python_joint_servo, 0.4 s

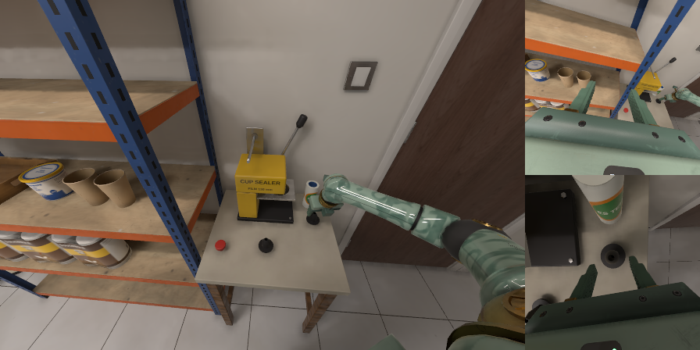R joints 37 58 -42 94 71 -82 -112, 516 -415 82, 32 -9 -94, -27 -96 0, 58. L joints 30 87 24 128 -100 72 -2, 439 309 578, 80 -46 -39, -49 -87 2, 60. Torso joints 298. Base. Head -22 38. Camera 162 -32 646, 73 -29 -62, -37 -93 0
right.servo_j([0.644, 1.004, -0.733, 1.648, 1.240, -1.431, -1.962])
right.gripper.move(0.058)
left.servo_j([0.516, 1.513, 0.415, 2.238, -1.739, 1.256, -0.043])
left.gripper.move(0.060)
torso.move(0.298)
base.move(0.000, 0.000, 0.000)
head.move(-0.379, 0.665)

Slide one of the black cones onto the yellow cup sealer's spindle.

right.servo_j([0.644, 0.917, -0.754, 1.494, 1.161, -1.330, -2.056])
left.servo_j([0.517, 1.512, 0.415, 2.238, -1.740, 1.257, -0.044])
base.move(0.000, 0.000, 0.001)
head.move(-0.378, 0.665)
